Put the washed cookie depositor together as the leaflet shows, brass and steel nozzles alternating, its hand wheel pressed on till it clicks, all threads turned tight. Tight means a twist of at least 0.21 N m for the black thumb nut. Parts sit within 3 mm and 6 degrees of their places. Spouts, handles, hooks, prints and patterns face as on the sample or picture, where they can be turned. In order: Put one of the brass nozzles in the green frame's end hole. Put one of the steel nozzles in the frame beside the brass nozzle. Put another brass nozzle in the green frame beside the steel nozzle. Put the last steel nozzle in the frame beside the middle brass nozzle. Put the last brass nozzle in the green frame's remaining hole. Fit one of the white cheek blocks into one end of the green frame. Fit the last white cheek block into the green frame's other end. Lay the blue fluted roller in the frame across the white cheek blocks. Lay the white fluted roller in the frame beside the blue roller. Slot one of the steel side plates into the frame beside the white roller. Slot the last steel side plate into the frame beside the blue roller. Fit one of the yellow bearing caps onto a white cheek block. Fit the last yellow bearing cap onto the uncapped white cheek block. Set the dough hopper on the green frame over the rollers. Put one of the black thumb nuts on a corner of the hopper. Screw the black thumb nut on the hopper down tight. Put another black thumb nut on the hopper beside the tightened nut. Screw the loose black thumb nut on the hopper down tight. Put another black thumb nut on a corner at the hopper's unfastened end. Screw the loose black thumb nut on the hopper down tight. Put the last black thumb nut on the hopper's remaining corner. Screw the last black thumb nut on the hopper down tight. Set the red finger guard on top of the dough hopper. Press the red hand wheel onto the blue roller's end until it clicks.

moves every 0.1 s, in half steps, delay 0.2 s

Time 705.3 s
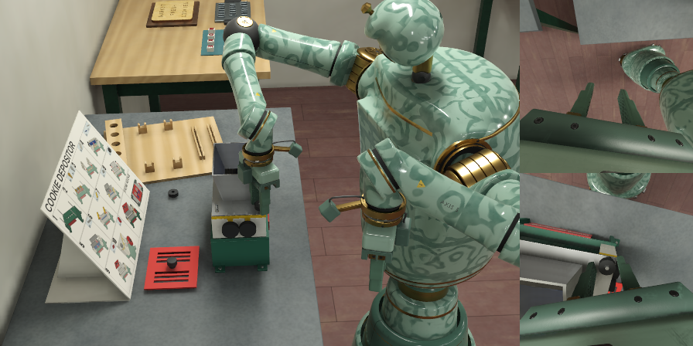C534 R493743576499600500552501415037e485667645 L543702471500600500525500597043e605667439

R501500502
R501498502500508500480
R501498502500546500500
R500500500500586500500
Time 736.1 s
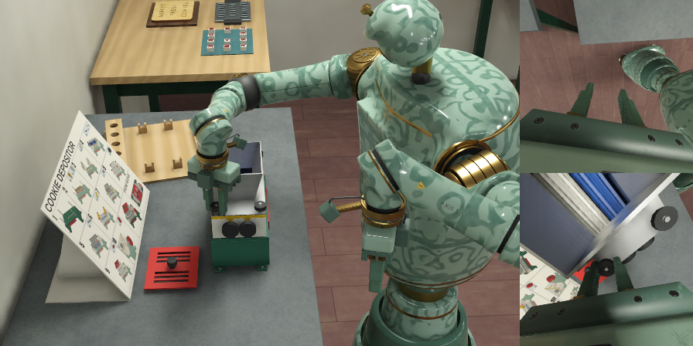C534 R468743574499600501583501444025e485704644 L543702471500600500525500597043e605667439

R501496504500500500500
hold
R501496504500492500511
R501496504500452500500
R499496503500412500500
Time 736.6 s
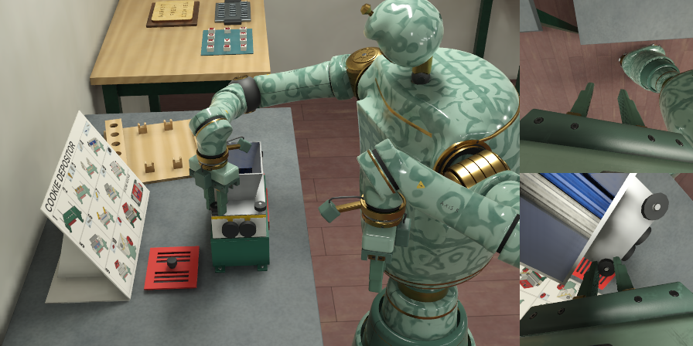C534 R468743574499600501576501435025e485705644 L543702471500600500525500597043e605667439

R500498500500394500500
R502500499500390500500
R502500499500390500500
R503498501500392500500
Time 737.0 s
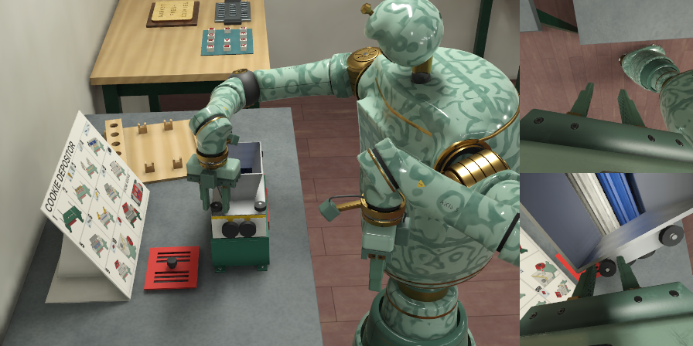C534 R468743575499600501599501484036e484701645 L543702471500600499525500597043e605667439

R501498502500392500500
R500498500500390500500
R500498500500390500500
R502498499500392500500
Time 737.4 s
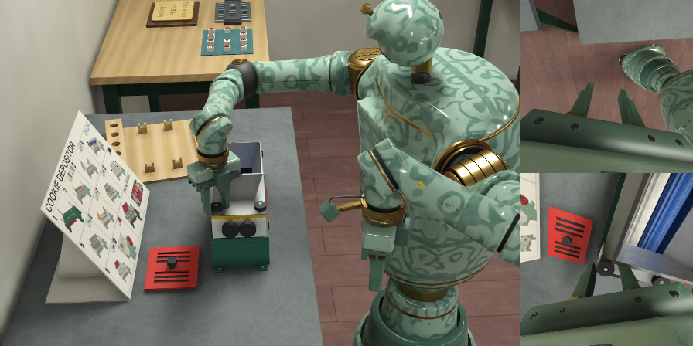C534 R469743575499600501579501561036e483694646 L543702471500600500525500597043e605667439

R502500499500392500500
R500500500500392500500
R500498500500390500500
R500498500500390500500
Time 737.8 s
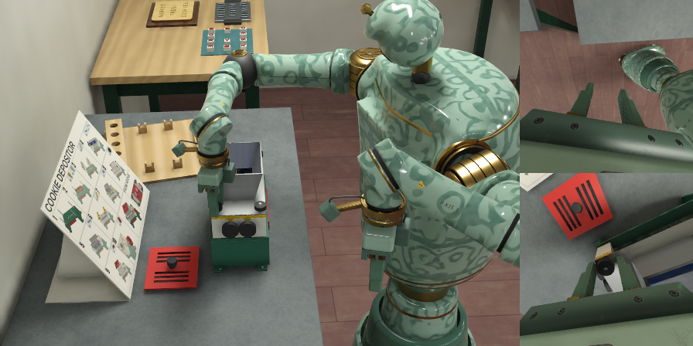C534 R468743575499600501509499600036e483689646 L543702471500600500525500597043e605667439

R503498501500392500500
R503498501500392500500
R500498500500390500500
R500498500500390500500
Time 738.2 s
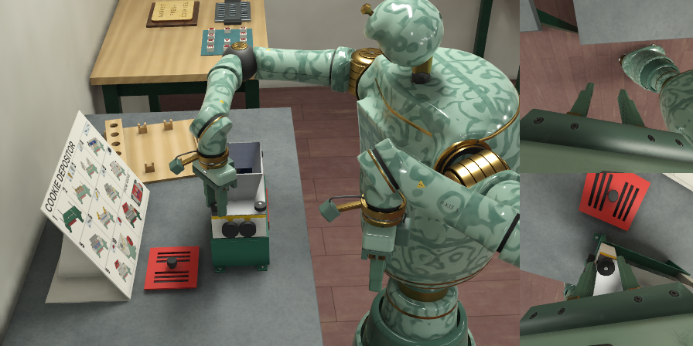C534 R468743575499600501441498580036e483684646 L543702471500600500525500597043e605667439

R500500500500392500500
R501500502500392500500
R500498500500392500500
R502498499500390500500
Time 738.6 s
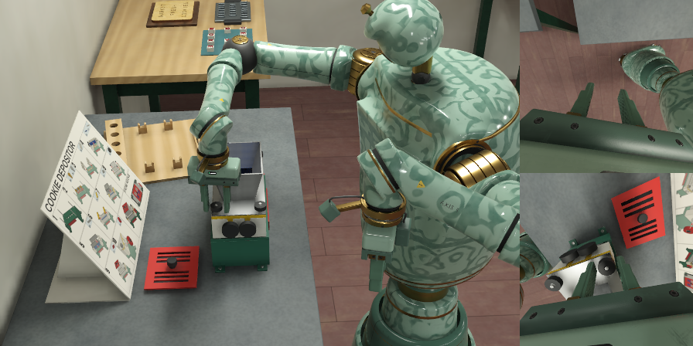C534 R468743575498600501400498501036e483679646 L543702471500600500525500597043e605667439

R502498499500390500500
R501500502502390499500
R501500502502392499500
R502498499500392500500
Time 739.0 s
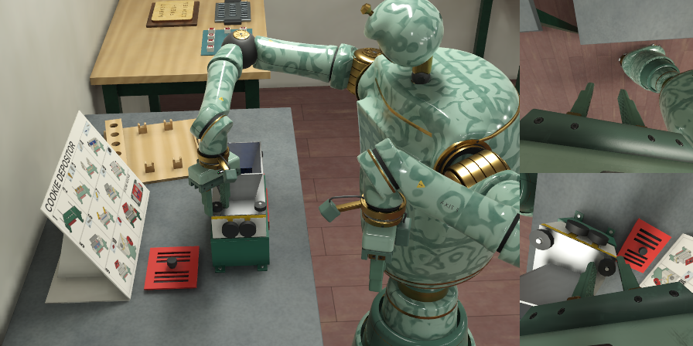C534 R468743575498600500424499435036e483675645 L543702471500600500525500597043e605667439

R502498499500390500500
R501500502500398500500
R500498500500436500500
hold
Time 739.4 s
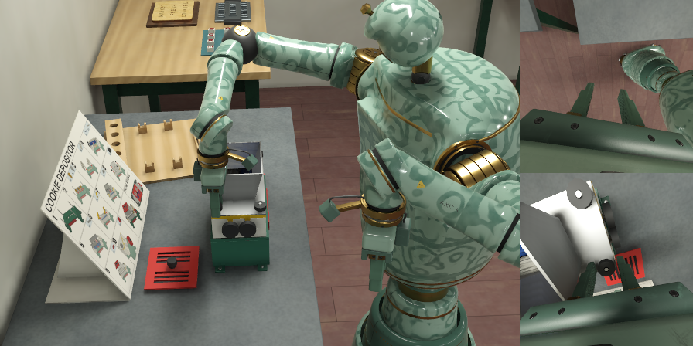C534 R469743575498600501506501400036e484672644 L543702471500600500525500597043e605667439

hold
hold
R501500502500546500480
R501500502500592500500
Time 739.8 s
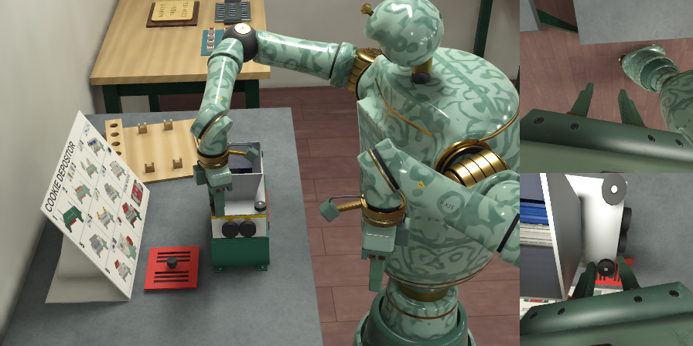C534 R468743575498600501534501406036e484671644 L543702471500600500525500597043e605667439

R500500500500608500500
R500500500500608500500
R501500502500610500500
R501500502500610500500e498524508
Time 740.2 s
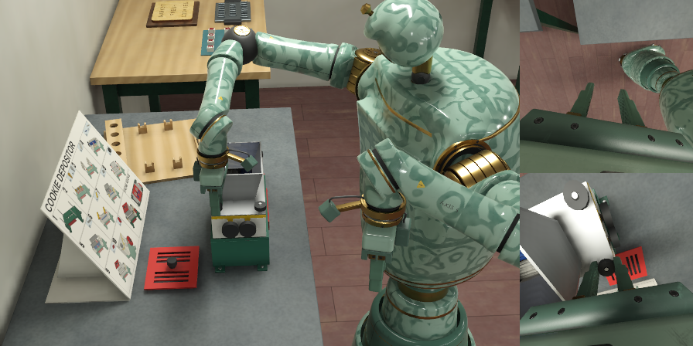C534 R468743575499600501481501402026e484673644 L543702471500600500525500597043e605667439

R501500502500610500500
R501500502498608501500
R501500502498610501500
R502500503500610500500
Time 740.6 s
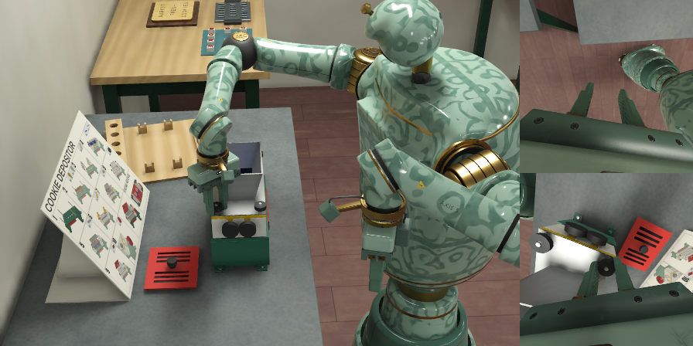C534 R468743574499600501421500439026e483677645 L543702471500600500525500597043e605667439

R502498503500608500500
R502498503500610500500
R502498503500610500500
R502498503500610500500
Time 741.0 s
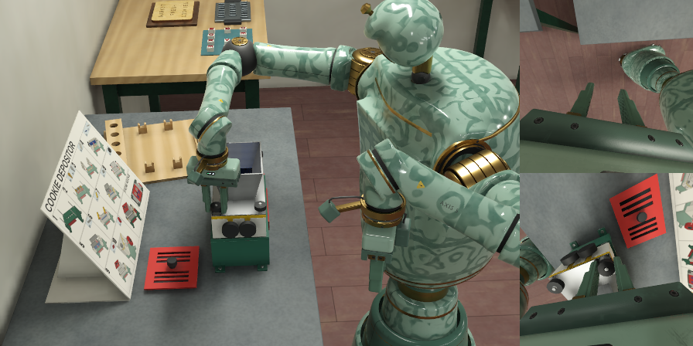C534 R468743574499600501403499526026e483681646 L543702471500600500525500597043e605667439

R502498503501608502500
R502498503501608502500
R502498503501610502500
R502498503500610500500
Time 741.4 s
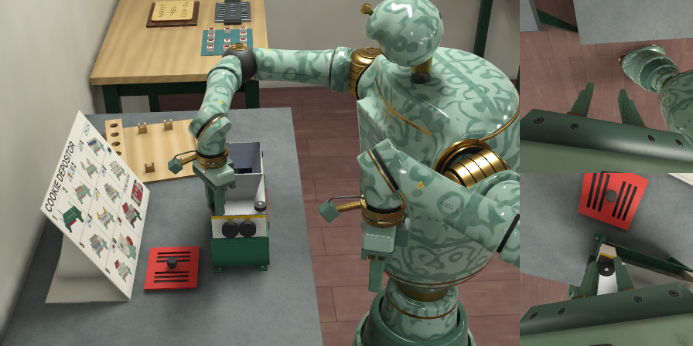C534 R468743574499600501454499589026e483685646 L543702471500600500525500597043e605667439

R504498502500610500500
R504498502500608500500
R504498502500608500500
R504498502500610500500e503532498
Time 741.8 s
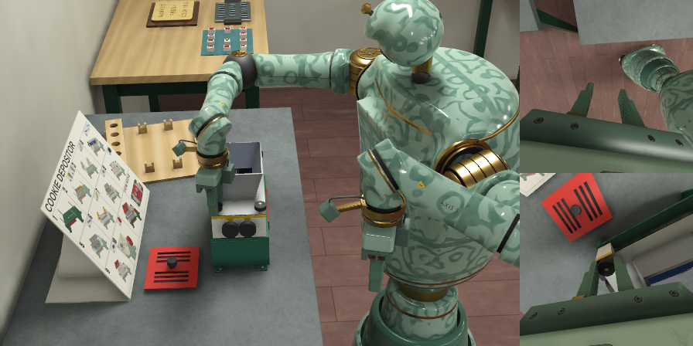C534 R468743575499600501534500594026e483690646 L543702471500600500525500597043e605667439

R501498502500610500500
R501498502500608500500
R501498502500608500500
R501498502500610500500
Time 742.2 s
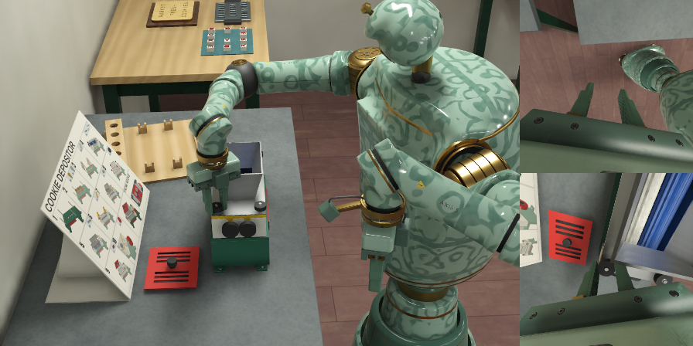C534 R468743575499600501592501539026e484696646 L543702471500600500525500597043e605667439

R501498502498610501500
R499498503498602501500
R499498503501562502500
R499498503501522502500
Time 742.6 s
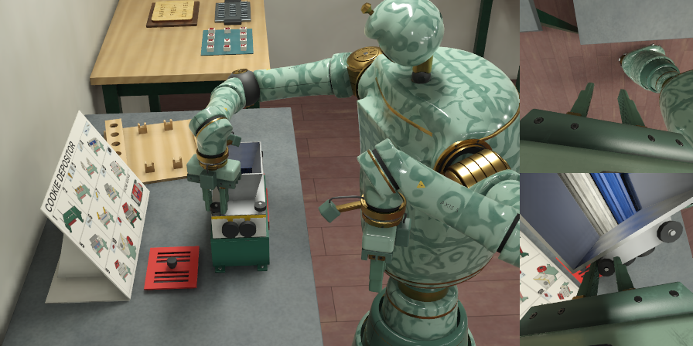C534 R469743575499600501591501459026e484702645 L543702471500600500525500597043e605667439

hold
hold
R499498503500454500510
R499498503500408500500
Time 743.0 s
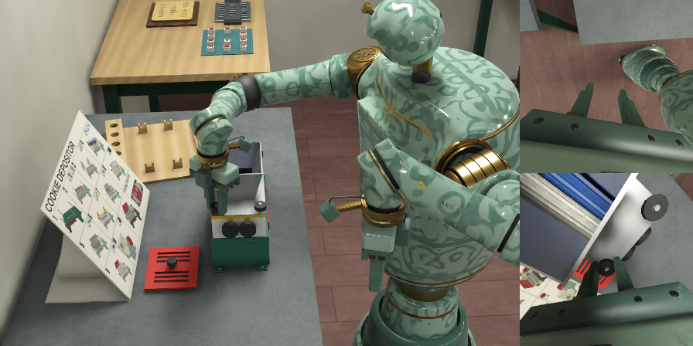C534 R469743575499600501576501435026e485704644 L543702471500600500525500597043e605667439

R500498500501390502500
R502498499501388502500
R502498499500390500500
R501500502500392500500
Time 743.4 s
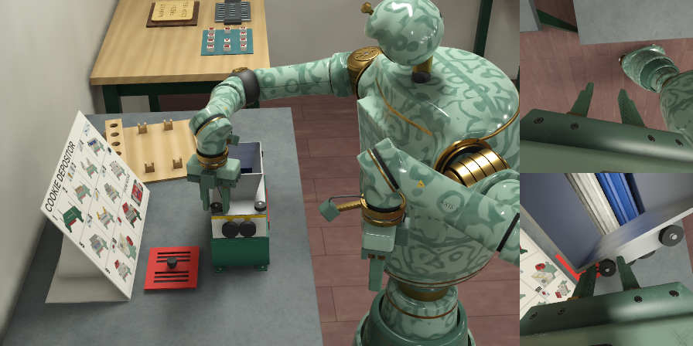C534 R468743575499600501599501484036e484700645 L543702471500600499525500597043e605667439

R501500502500390500500
R500498500502390499500
R502498499502392499500
R502498499500392500500
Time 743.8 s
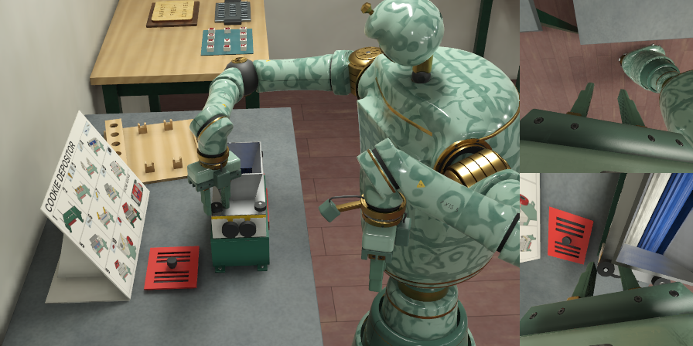C534 R468743575498600501579501562036e483694646 L543702471500600500525500597043e605667439

R501498502499390498500
R501498502499390498500
R500498500500392500500
R502500499500390500500
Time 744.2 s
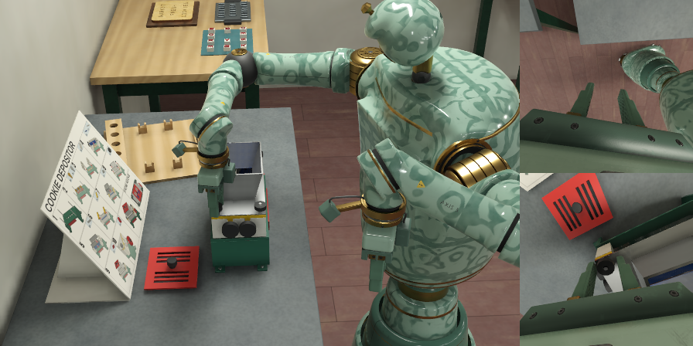C534 R468743575499600501508499600036e483688646 L543702471500600500525500597043e605667439

R502500499500390500500
R500498500500390500500
R501498502500392500500
R501498502500392500500
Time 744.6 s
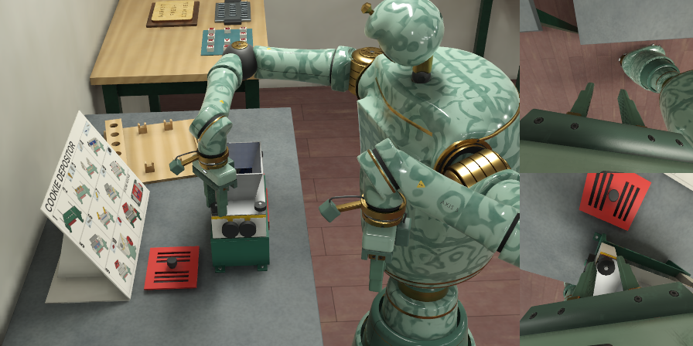C534 R468743575499600501440499580036e483683646 L543702471500600500525500597043e605667439

R502498499500390500500
R502500499500390500500
R500500500500390500500
R500498500500390500500
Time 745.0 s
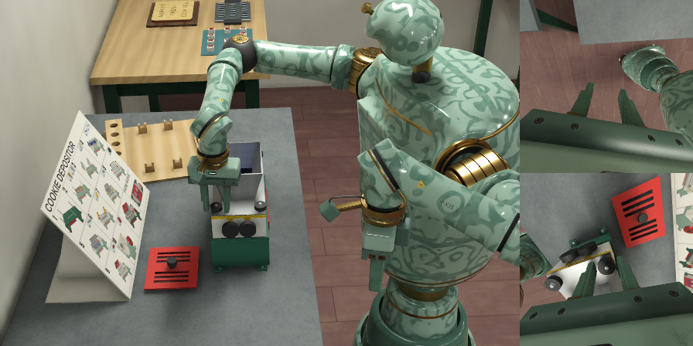C534 R468743575498600501400498501036e483678645 L543702471500600500525500597043e605667439

R500498500500392500500
R501498502500392500500
R503500501500390500500
R502500499502390499500
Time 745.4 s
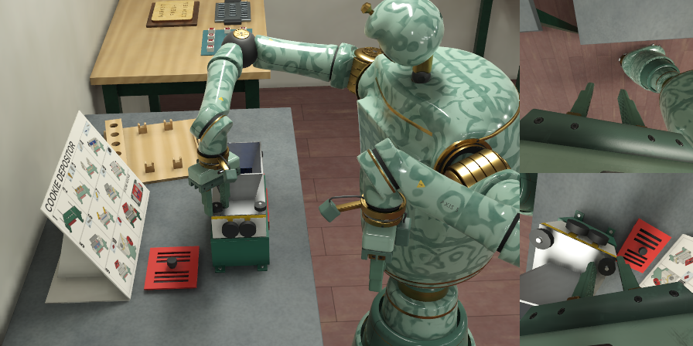C534 R468743575498600501425499434036e483675645 L543702471500600500525500597043e605667439

R500498500502390499500
R500498500500398500500
R501498502500436500500
R501500502500478500500
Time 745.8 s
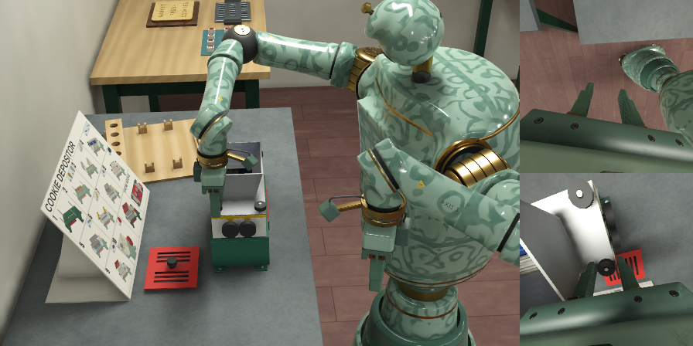C534 R468743575499600501507501400036e484671644 L543702471500600500525500597043e605667439

hold
hold
R500498500500546500480
R500498500500592500500e497520502
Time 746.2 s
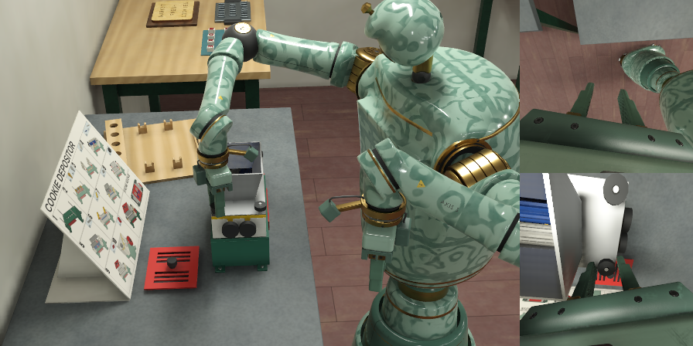C534 R468743575499600501535501406036e484671644 L543702471500600500525500597043e605667439

R501500502500608500500
R501500502500610500500
R501500502500610500500
R501500502500608500500
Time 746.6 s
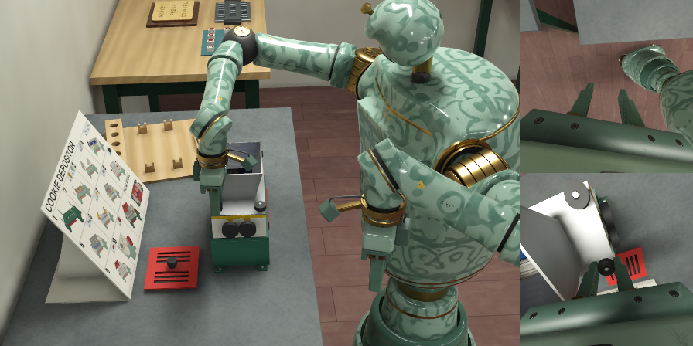C534 R468743575499600501492501400027e484674644 L543702471500600500525500597043e605667439

R501500502500608500500
R501498502500610500500
R501498502500610500500
R502498503500610500500
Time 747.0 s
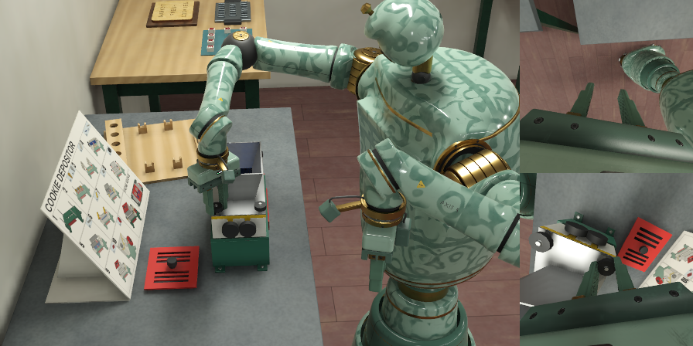C534 R468743575499600501416499446027e483677645 L543702471500600500525500597043e605667439

R502498503500610500500
R502498503500610500500
R502498503500610500500
R502498503500610500500
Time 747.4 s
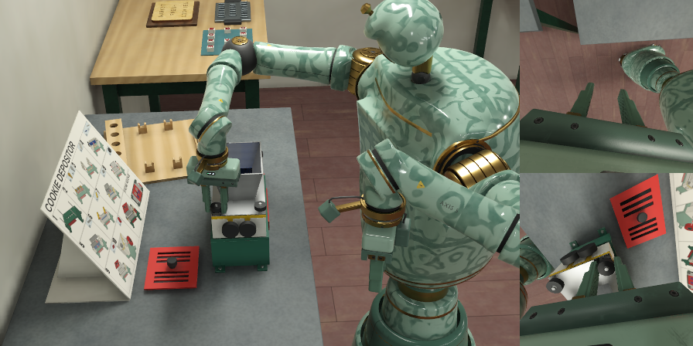C534 R468743574499600501403499525027e483681646 L543702471500600500525500597043e605667439

R502498503500610500500
R502498503501608502500
R502498503501608502500
R502498503500610500500
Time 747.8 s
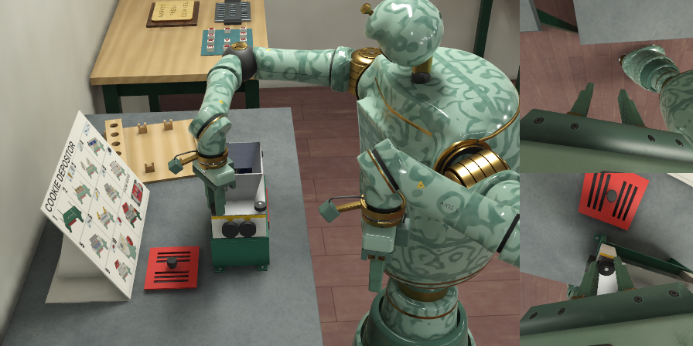C534 R468743574499600501453499588027e483685646 L543702471500600500525500597043e605667439

R502498503500610500500
R502498503500610500500
R502498503500610500500e502530499
R502498503501608502500
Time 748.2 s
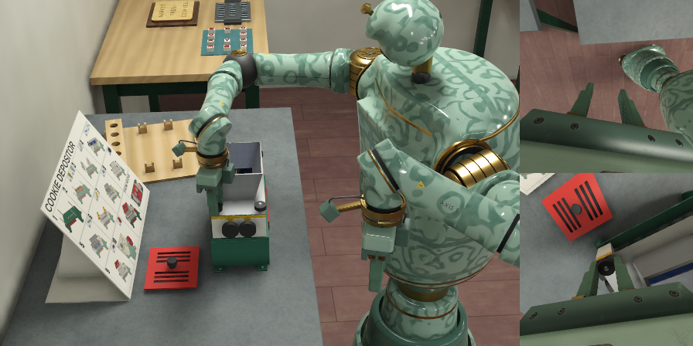C534 R468743575499600500523500597027e483689646 L543702471500600500525500597043e605667439

R501498502500608500500
R501498502500610500500
R501498502500610500500
R501498502500610500500
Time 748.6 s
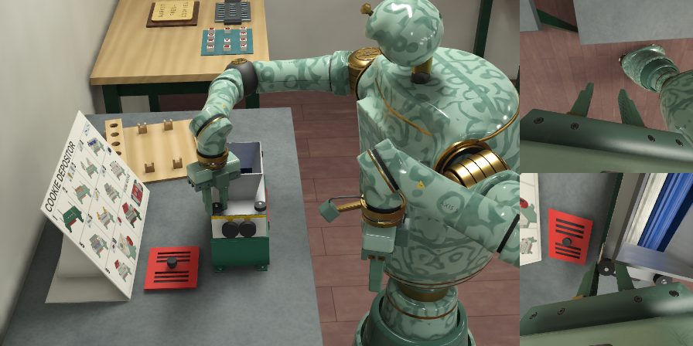C534 R468743575499600501591501541027e483695646 L543702471500600500525500597043e605667439

R501498502498608501500
R499498503498602501500
R499498503500564500500
hold
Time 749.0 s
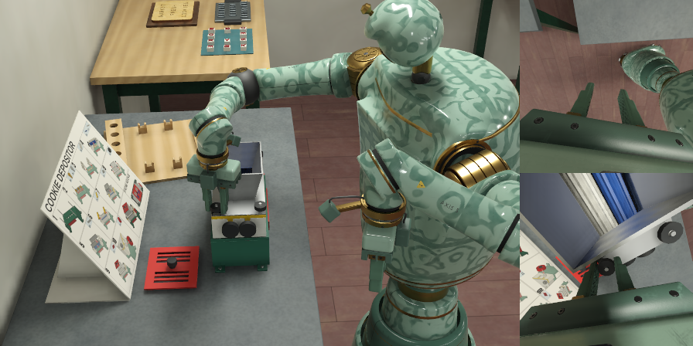C534 R468743575499600501595501470027e484701645 L543702471500600500525500597043e605667439

hold
R499498503501500502500
hold
hold
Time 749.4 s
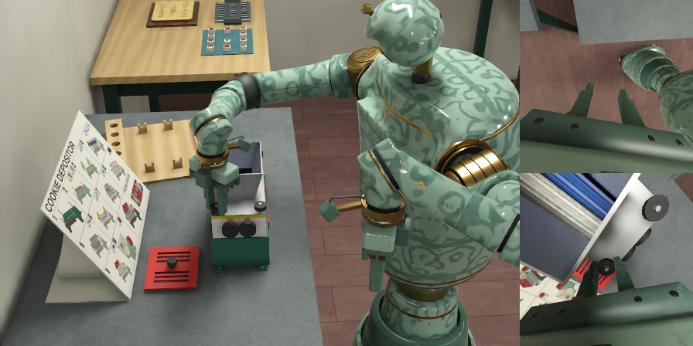C534 R469743574499600501577501436027e485703644 L543702471500600500525500597043e605667439

R499498503500452500510
R499498503500406500500
R501498502501390502500
R502498499501390502500
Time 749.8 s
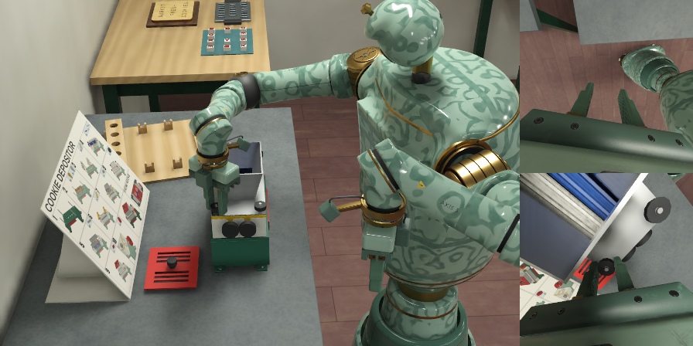C534 R469743575499600500584501446035e484702645 L543702471500600500525500597043e605667439

R502498499500390500500
R500498500500390500500
R501498502500390500500
R501498502500390500500
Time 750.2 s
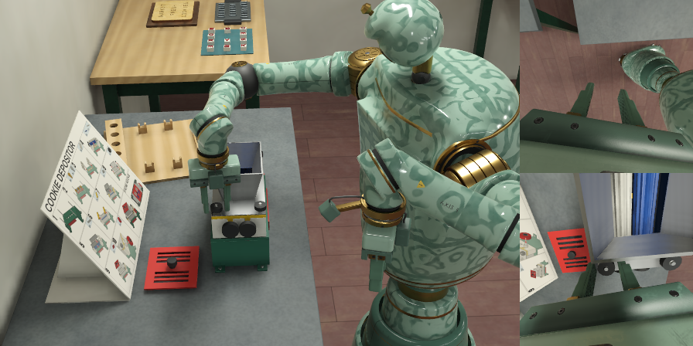C534 R468743575498600501599501516037e483696646 L543702471500600500525500597043e605667439

R500500500500390500500
R502500499500390500500
R502498499500390500500
R500498500500392500500
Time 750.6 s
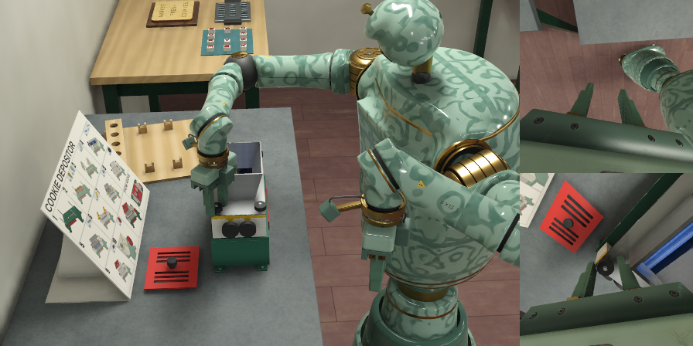C534 R468743575498600500546500589037e483690646 L543702471500600500525500597043e605667439

R500498500500392500500
R500498500500390500500
R502498499500390500500
R503500501500390500500
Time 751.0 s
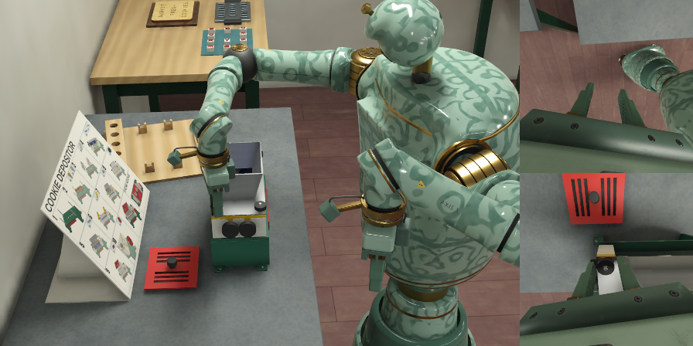C534 R468743575499600500466499594037e483685646 L543702471500600500525500597043e605667439

R501500502500390500500
R500498500500392500500
R500498500500392500500
R500498500500390500500
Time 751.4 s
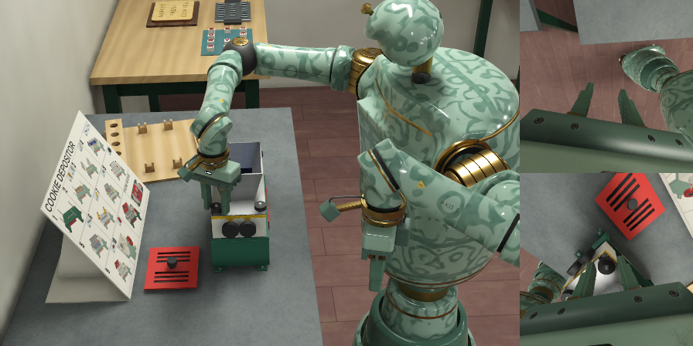C534 R468743575499600501408499539037e483680646 L543702471500600500525500597043e605667439

R503500501500390500500
R500498500500390500500
R500498500500390500500
R500498500500390500500
